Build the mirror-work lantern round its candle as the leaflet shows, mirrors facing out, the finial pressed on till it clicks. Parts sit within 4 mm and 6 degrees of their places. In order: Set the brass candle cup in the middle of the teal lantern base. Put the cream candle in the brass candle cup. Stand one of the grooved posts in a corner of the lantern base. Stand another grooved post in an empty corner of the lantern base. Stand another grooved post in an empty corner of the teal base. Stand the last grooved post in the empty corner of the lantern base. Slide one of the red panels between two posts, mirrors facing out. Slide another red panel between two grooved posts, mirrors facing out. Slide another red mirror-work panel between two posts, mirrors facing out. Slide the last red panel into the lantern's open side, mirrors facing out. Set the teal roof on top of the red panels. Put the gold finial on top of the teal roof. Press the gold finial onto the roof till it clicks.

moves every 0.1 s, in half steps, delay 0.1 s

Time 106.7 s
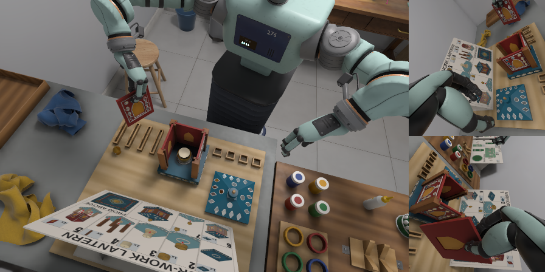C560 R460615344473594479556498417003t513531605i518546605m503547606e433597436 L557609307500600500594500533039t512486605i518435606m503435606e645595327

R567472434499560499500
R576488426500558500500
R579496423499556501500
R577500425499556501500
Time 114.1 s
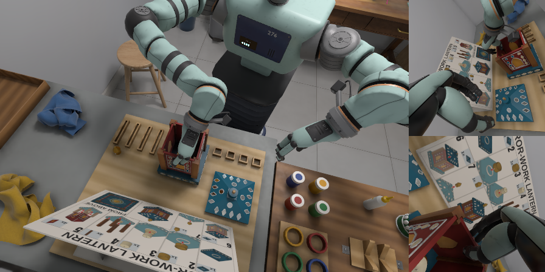C560 R489641316466594509475500403016t512525604i518553606m503554606e461593393 L553617305500600500595500532039t512486605i518435606m503435606e641601324

R466430528499464487500t500498500i500503499m501503499 L452578485500506500500
R450432540500450480500t500492500i500508499m501508499 L448582487499506501500
R438434549502438476500t500491500i500510500m500509500 L448584487497504500500
R436434549503434475500m500507500 L449584485497504500500
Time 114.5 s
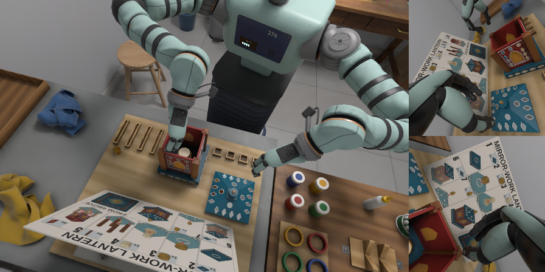C560 R481627322476597500506501400025t512521604i518558605m504558605e446593409 L542635301500600501596500528039t512486605i518435606m503435606e633613321

R437434544506434475500 L452584485499504501500
R444440540509440477500 L461578485499504501500e456562501
R454448533509448480500 L469568488
R469462525507462485500 L480548494
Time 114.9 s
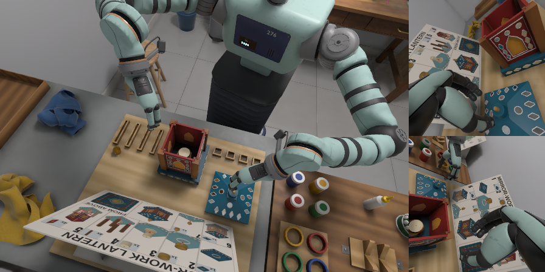C560 R468614331494600497551501414035t512516604i518564605m503563605e440594418 L532654298500600500597500525039t512486605i518435606m503435606e624625320

R481478515506478492500 L493530498
R491488508503490497500 L499512501
L501500501500502500500
hold
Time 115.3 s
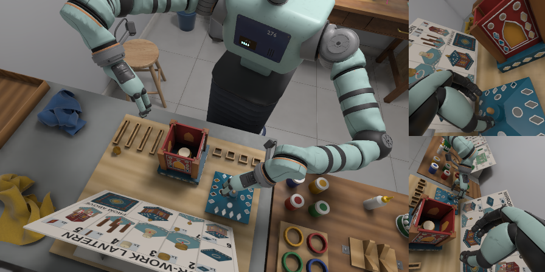C560 R464610333500600500563500423035t512516604i518564605m504563605e441593417 L530660297500600500597500525039t512486605i518435606m503435606e623628321

hold
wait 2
R503496503
L501496501
hold
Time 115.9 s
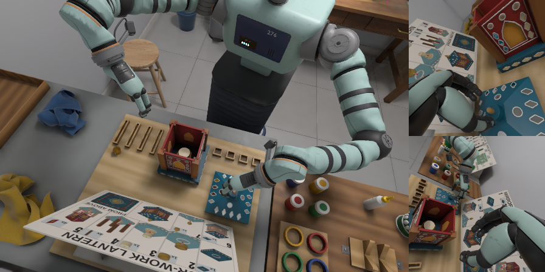C560 R465610333500600500563500422035t512516604i518564605m504563605e441593417 L530660297500600500597500524039t512486605i518435606m503435606e623628321

R501498501
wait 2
L501504501
L501514501t501495500i500505500m500503500
L500526503t501493500i500507500m500506500
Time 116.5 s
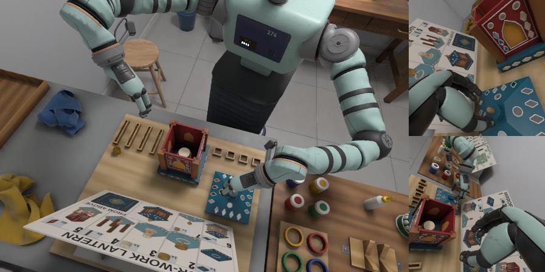C560 R465610333500600500563500422035t512516604i518564605m504563605e441593417 L530661297500600500597500524039t512486605i518435606m503435606e623629321

L500532503i500508500
L501526501t500495500i500508499m500506500
L503518503t500496500i500508499m500506500
L501510504t500500499i500503500m500506500
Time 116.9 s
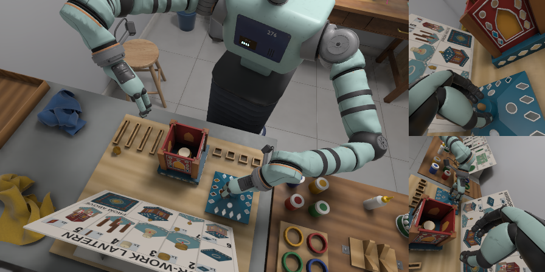C560 R465610333500600500563500422035t512516604i518564605m504563605e441593417 L530667297500600500597500524026t513481605i518443606m503442606e623632322

Lm500503500
L501498501t501492498i499505498m500501499
Lt501485497i499509497m501502498
Lt501481496i499511496m501504498
hold
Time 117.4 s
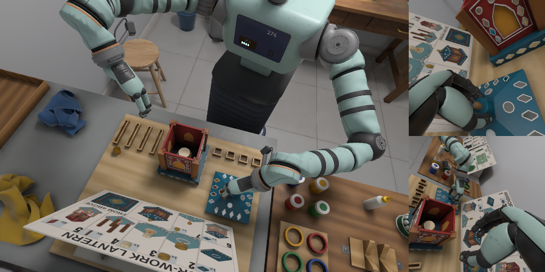C560 R465610333500600500563500422035t512516604i518564605m504563605e441593417 L530668297500600500597500524023t513480604i518445606m504444605e623632322

L500494503t501484496m500505498
L500484503
L501466501
L501438501
L500414503
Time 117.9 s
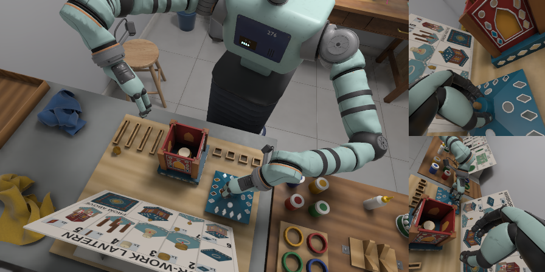C560 R465610333500600500563500422035t512516604i518564605m504563605e441593417 L530664297500600500597500524023t512480604i518445606m503444605e623629321

L500396503
L499388504
L490388510
L480394520
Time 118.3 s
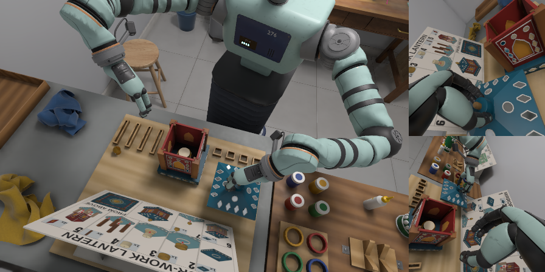C560 R465610333500600500563500422035t512516604i518564605m504563605e441593417 L530641297500600500597500524023t512480604i518445605m503444605e621615318

L458414538
L437436556
L424462565
L418484571
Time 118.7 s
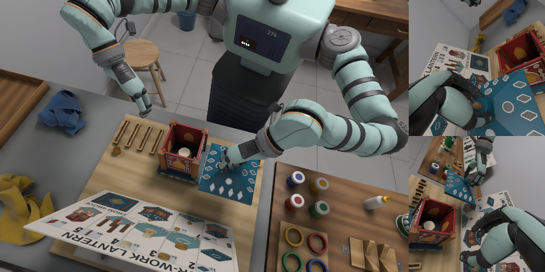C560 R465610333500600500563500422035t512516604i518564605m504563605e441593417 L519625306500600500597500524023t512480604i518445605m503444605e608606316

L417494572e416500506
L418498571
L426502567
L434508558
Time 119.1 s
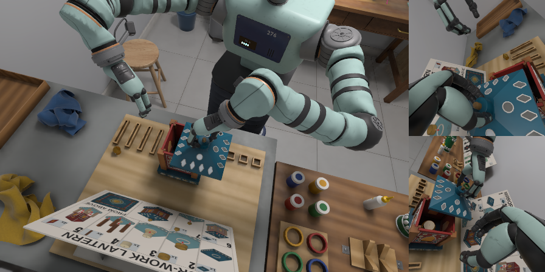C560 R464610333500600500563500422035t512516604i518564605m504563605e441593417 L500625321501600500597499524023t512480604i518445605m503444605e590604318

L457512539
L480512522
L494508508
hold
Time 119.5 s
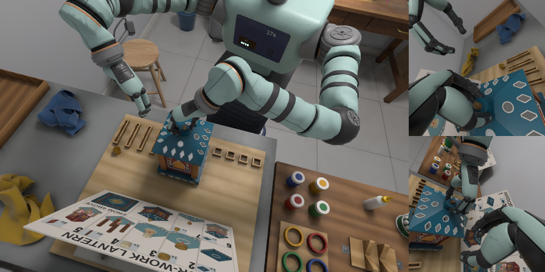C560 R464610333500600500563500422035t512516604i518564605m504563605e441593417 L491628329501600500597499524023t512480604i518445605m503444605e583605320

hold
hold
hold
hold
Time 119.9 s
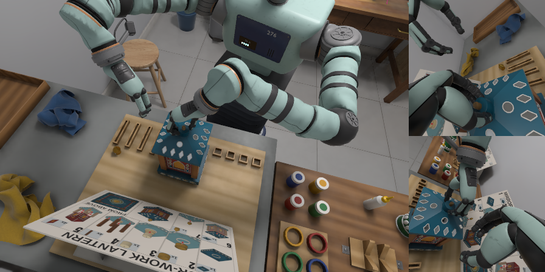C560 R464610333500600500563500422035t512516604i518564605m504563605e441593417 L491628329500600500597500524023t512480604i518445605m503444605e583606320

hold
L504496501
hold
hold
hold
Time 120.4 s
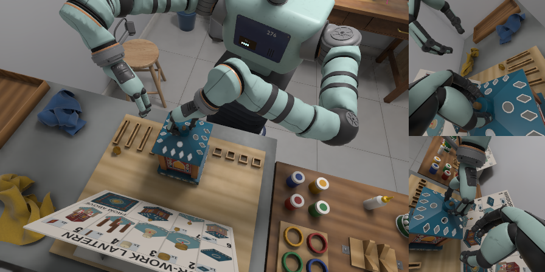C560 R464610333500600500563500422035t512516604i518564605m504563605e441593417 L491628329500600500597500524023t512480604i518445605m503444605e584606320

L503498503
L503502503
L506506503
L506506503
L503506503
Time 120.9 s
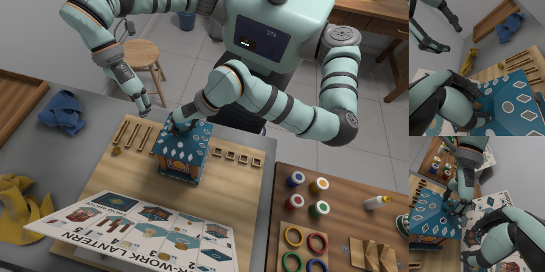C560 R464610333500600500563500422035t512516604i518564605m504563605e441593417 L492630329500600500597500524023t512480604i518445605m503444605e584607320

L501506501
L501506501
L501506501
L503506503
